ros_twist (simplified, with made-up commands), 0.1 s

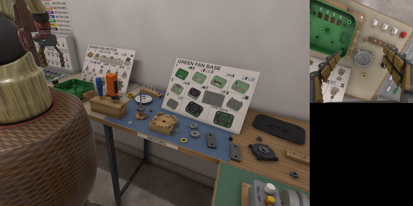R 526 444 184, -1 0 -100, -30 95 0, 102. Base. Camera -218 -490 484, 83 28 -48, 33 -94 3

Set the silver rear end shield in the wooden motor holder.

twist: {linear: {x: -0.004, y: 0.003, z: 0.001}, angular: {x: 0.00, y: 0.00, z: 0.00}}
gripper: {position: 0.102}
cmd_vel: {linear: {x: 0.073, y: -0.007}, angular: {z: 0.00}}
